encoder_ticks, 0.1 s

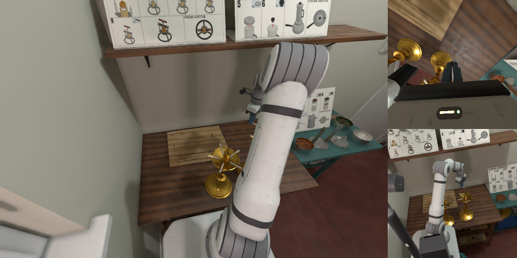R joints 30 29 96 -2 56 -66, 532 -281 284, -3 -2 -100, 61 -80 0, 4. Torso joints 570. Base. Camera 4 134 823, 69 -14 -71, -19 -98 0
2389,2382,3139,2021,2683,1298,4,570,0,0,2048

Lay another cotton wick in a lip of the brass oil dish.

2441,2323,3199,1993,2681,1126,0,570,0,0,2048
